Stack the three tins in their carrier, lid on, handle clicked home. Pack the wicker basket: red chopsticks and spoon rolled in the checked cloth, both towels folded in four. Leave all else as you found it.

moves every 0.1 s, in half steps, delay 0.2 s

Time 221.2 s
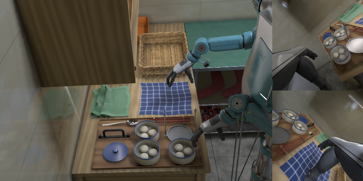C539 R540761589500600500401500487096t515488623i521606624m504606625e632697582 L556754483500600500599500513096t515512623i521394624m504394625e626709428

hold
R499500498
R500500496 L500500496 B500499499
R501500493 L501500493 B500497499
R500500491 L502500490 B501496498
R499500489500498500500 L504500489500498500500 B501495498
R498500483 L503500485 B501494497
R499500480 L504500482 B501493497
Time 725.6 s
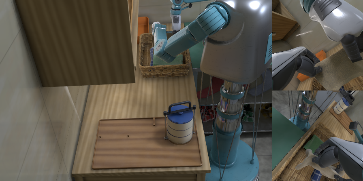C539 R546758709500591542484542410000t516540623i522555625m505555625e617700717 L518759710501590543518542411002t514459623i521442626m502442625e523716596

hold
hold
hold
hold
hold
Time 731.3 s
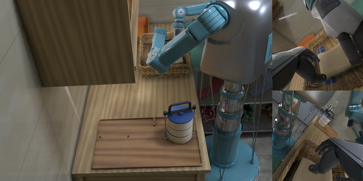C539 R547765674500600502472502404049t515515624i522578625m504579625e620712710 L517765672500600503519503402049t515485624i521422625m504421625e512715574

R506466523496526501500t501493500i500508500m500507500 L500464479496498499500t500508500i500492500m500493500
R508478529497532503500t500487500i500513500m500512500 L497476468500496500500t501513500i500487500m500488500
R509484534497534503500t500483500i500517500m500516500 L497482460500494500500t501517500i500483500m500484500
R509486534497534503500t500482499i500516500m500517500 L497482458500494500500t500518500i500484500m500483500e488488463
R509486534496534505500t500485498i499512499m500515499 L497484460498494499500t500515499i500488500m500485500
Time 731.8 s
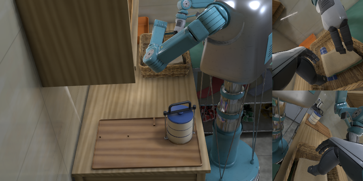C539 R548756680498600499449499414068t515505625i522589626m504589625e630710714 L516756666500600501521501402068t515494624i521411625m504411625e509712569

R509486534498534506500i500508499m500509500 L497484460498494499500i500492499
R511486534499534504500i500504499 L497484458500494500500
R509484534497534503500 L497482458500494500500
R509484534496534505500 L495482459500494500500
R509486534498534506500 L497484460500494500500
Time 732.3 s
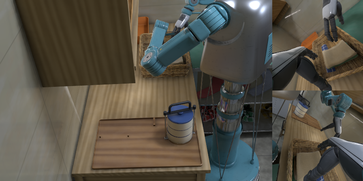C539 R551752689494600498425494435096t515488623i521605624m504606625e641709716 L516751655500600500526500403096t515512623i521395624m504394625e506709559

R509486534499534504500 L497484460500494500500
R509486534497534503500 L497482460498494499500
R509484534496534505500 L497482460498494499500
R509486534498534506500 L497484460500494500500
R509484534499534504500 L497482460500494500500
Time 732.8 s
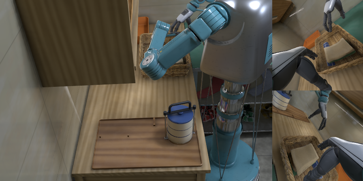C539 R553748698489599498408489462096t515488623i521606624m504606626e651708717 L515746644500600500532500405096t515512623i521394624m504394625e505706549

R509484534497534503500 L495482459500494500500
R510486532497534503500 L495484459498494499500
R509486534498534506500 L497484460498494499500
R509486534498534506500 L497482460500494500500
R508486531499532504500 L496484462500494500500
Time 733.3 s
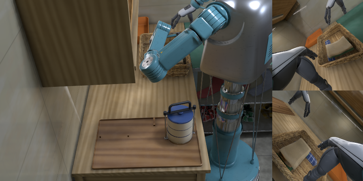C539 R555744707485599500401485492096t515488623i521606624m504606626e658707716 L514742633500600500537500407096t515512623i521394624m504394625e505701538

R505490518499520502500 L499490475
hold
hold
R500502500500500500500
R500500500
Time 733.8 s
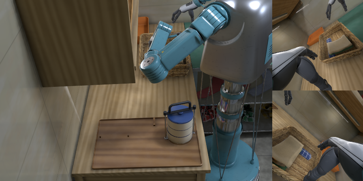C539 R557741712482598502402482511096t515488623i521606624m504606626e660707715 L513739627500600500540500408096t515512623i521394624m504394625e506697533

hold
hold
hold
hold
hold
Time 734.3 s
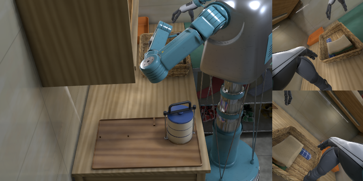C539 R557741712482598502402482511096t515488623i521606624m504606626e660707715 L513739627500600500540500408096t515512623i521394624m504394625e506697533

hold
hold
hold
hold
hold
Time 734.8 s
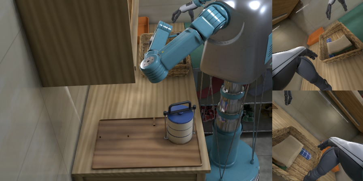C539 R557741712482598502402482511096t515488623i521606624m504606626e660707715 L513739627500600500540500408096t515512623i521394624m504394625e506697533

done
